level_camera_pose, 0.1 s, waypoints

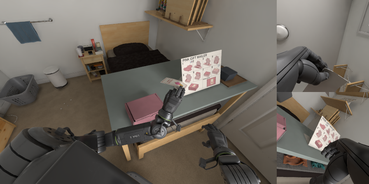R 313 497 191, 11 88 45, 20 -47 86, 58, tips 12 4 104, 18 75 105, 3 75 105, -11 75 103, -23 76 91. L 190 323 326, 51 -16 84, -1 98 19, 0, tips 12 -34 104, 20 -43 105, 5 -44 105, -9 -36 47, -18 -35 42. Base. Head 28 46. Camera 1446, 0 72 69, 100 0 0
R578624298511588545520453586058t500500500i500500500m500500500r500500500l500500500 L548581331551484584499598519000t500500500i500500500m500500500r500500500l500500500 B500500500 E500500

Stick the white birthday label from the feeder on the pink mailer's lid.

R578624298510588546519453586057i500499500l500501500 L548581331551485585499598518000t503491497i499505498m500505498l501501501 E495501
